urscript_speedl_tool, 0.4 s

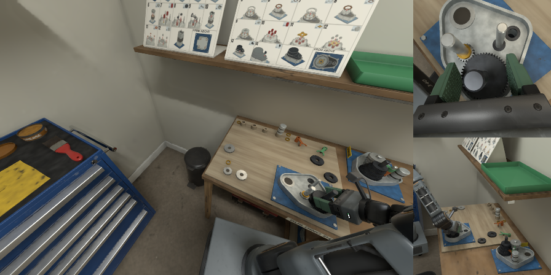R 439 524 196, -36 71 61, 86 0 51, 67. Base. Camera 1408, 0 72 69, 100 0 0

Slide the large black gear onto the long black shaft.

speedl(in_tool([0.082, 0.002, -0.045, 0.01, -0.01, 0.00]), a=5)
rq_move(34)
set_base([0.000, 0.000, 0.000])
